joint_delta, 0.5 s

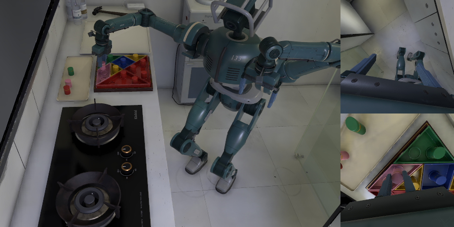R joints 70 93 -62 94 -94 97 -102, 354 -575 83, 2 -10 -100, -98 -20 0, 29. L joints -9 134 40 109 -40 96 -138, 328 256 294, 0 0 -100, 0 -100 0, 110. Torso joints 262. Base. Camera 1269 536 1021, -61 -43 -67, -62 78 6

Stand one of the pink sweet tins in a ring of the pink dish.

R487510488510506477504497 B500500500
